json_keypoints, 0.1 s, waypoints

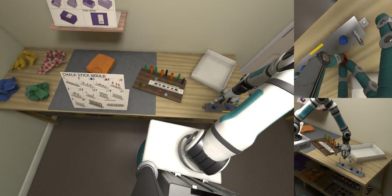R 460 -258 115, 0 1 -100, 99 11 0, 8, tips 0 -12 147, 89 -29 145, 7 9 147, -7 10 147, -95 -31 143. Base. Head 12 64. Camera 2 198 895, 43 9 -90, 21 -98 0
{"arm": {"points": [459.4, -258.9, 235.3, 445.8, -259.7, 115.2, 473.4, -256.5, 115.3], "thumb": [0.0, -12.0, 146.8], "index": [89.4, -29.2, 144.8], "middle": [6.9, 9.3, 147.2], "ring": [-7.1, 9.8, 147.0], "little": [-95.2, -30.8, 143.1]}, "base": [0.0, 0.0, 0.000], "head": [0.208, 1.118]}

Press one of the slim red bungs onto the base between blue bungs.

{"arm": {"points": [453.0, -285.5, 171.3, 443.3, -287.2, 51.2, 463.1, -284.8, 51.3], "thumb": [0.0, -3.0, 142.1], "index": [89.5, -29.3, 144.7], "middle": [1.0, 1.7, 141.8], "ring": [-2.4, 3.1, 142.1], "little": [-99.9, -32.2, 139.7]}, "base": [0.2, 0.3, -0.001], "head": [0.192, 1.113]}
